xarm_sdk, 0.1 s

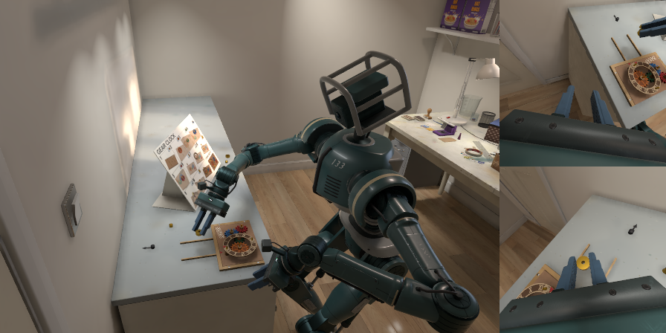R 561 -10 89, 54 52 -66, 70 -71 1, 23. L 428 263 114, 58 -35 -74, -51 -86 0, 32. Base. Camera 595 893 836, -19 -85 -49, -98 21 2
right.set_servo_cartesian([561.3, -9.6, 88.8, 179.5, -48.6, 44.8])
right.set_gripper_position(181)
left.set_servo_cartesian([427.7, 262.9, 113.8, 179.9, -42.5, -30.8])
left.set_gripper_position(248)
base.move(0.0, 0.0, 0.0)

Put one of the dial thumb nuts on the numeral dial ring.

right.set_servo_cartesian([513.9, 19.1, 90.1, 179.5, -48.6, 53.9])
right.set_gripper_position(0)
left.set_servo_cartesian([427.5, 269.2, 114.5, 180.0, -42.3, -30.5])
base.move(0.0, -0.2, 0.0)
